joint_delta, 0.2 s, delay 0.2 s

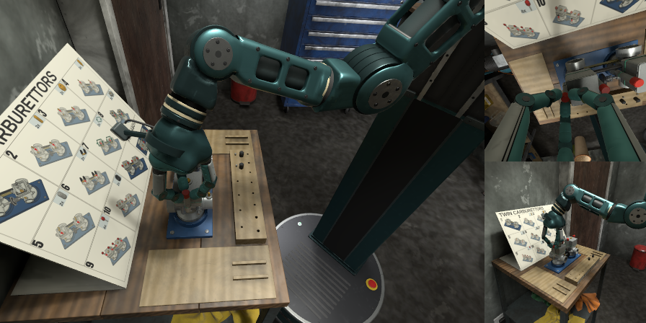R joints 33 23 85 25 -76 142, 508 -222 134, 0 0 -100, -99 -11 0, 14, tips 0 -15 152, 13 7 152, -14 8 152. Torso joints 836. Base. Camera 657 40 520, -52 -46 -72, -72 69 8

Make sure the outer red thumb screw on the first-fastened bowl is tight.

R500500500500501500509t500496501i504503500m496502501 B500500500
